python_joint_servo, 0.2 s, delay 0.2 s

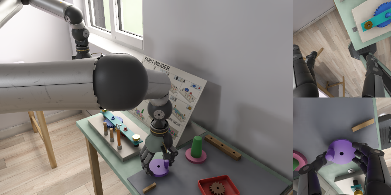R joints 102 42 -123 95 -64 6 -24, 547 -281 837, 0 0 -100, -97 24 0, 65, tips 0 -43 145, 23 33 147, 0 40 147, -23 34 147. L joints 125 46 -127 117 -71 17 -139, 478 259 974, 0 1 -100, -43 -90 0, 126, tips 0 76 145, 23 -103 129, 0 -74 147, -23 -102 129. Torso joints 714. Base. Camera 215 -770 1422, 45 76 -47, 86 -51 -1
right.servo_j([1.772, 0.730, -2.146, 1.654, -1.118, 0.113, -0.425])
right.gripper.move(0.065)
right.move_thumb(0.000, -0.043, 0.145)
right.move_index(0.023, 0.033, 0.147)
right.move_middle(0.000, 0.040, 0.147)
right.move_ring(-0.023, 0.034, 0.147)
left.servo_j([2.186, 0.798, -2.209, 2.039, -1.235, 0.290, -2.429])
left.gripper.move(0.126)
left.move_thumb(0.000, 0.076, 0.145)
left.move_index(0.023, -0.103, 0.129)
left.move_middle(0.000, -0.074, 0.147)
left.move_ring(-0.023, -0.102, 0.129)
torso.move(0.714)
base.move(0.000, 0.000, 0.000)

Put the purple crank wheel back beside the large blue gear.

right.servo_j([1.888, 0.703, -2.110, 1.686, -1.214, 0.200, -0.377])
right.gripper.move(0.050)
right.move_thumb(0.000, -0.017, 0.140)
right.move_index(0.023, 0.019, 0.144)
right.move_middle(0.000, 0.022, 0.144)
right.move_ring(-0.023, 0.020, 0.144)
left.servo_j([2.187, 0.799, -2.209, 2.038, -1.235, 0.291, -2.430])
left.move_index(0.023, -0.102, 0.129)
